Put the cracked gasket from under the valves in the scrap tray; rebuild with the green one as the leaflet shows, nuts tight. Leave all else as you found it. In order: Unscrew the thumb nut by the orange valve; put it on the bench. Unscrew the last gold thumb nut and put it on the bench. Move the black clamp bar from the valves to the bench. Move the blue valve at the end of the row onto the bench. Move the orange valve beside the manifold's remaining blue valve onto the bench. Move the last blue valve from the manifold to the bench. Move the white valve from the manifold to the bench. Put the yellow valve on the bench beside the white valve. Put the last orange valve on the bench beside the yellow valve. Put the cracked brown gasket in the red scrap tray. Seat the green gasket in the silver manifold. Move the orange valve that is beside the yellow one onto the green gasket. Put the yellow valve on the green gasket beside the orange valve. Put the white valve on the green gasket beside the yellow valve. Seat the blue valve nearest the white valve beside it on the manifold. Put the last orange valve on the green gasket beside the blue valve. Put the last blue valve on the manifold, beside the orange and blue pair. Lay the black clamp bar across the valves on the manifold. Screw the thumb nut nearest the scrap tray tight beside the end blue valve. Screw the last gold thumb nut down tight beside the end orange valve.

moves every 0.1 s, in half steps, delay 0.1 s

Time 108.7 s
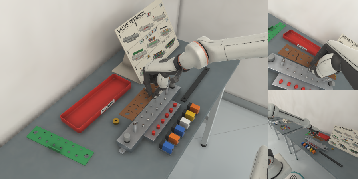C543 R517679433491600498424494565000t521557676i524576678m509564590r486561579l469559572e626574360

R407522532501506501500
R407522532
R407522532501506504500
R407522532501506504500
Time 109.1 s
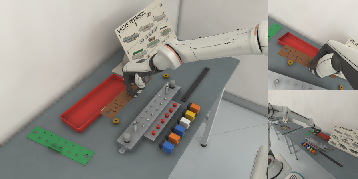C543 R496685440492600498426495567000t521558676i524576678m509564589r486561579l469559572e608579371

R407522532503506503500
R410522532503506503500
R410522532503506503500
R412520532503506503500
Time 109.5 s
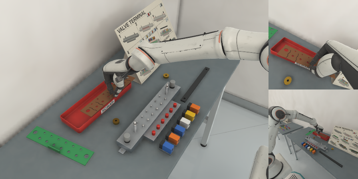C543 R476690447492600498429496570000t521558676i524576678m509564589r486561579l469559572e591590379

R431516526
R455510517
R477502508503502506500t508528489
R494498503501502504500
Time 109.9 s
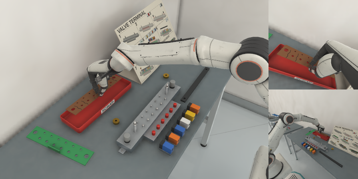C543 R460694452492600499431495572000t521558676i524576678m509564589r486561579l469559572e579601385

hold
hold
R501498501501500501500
hold
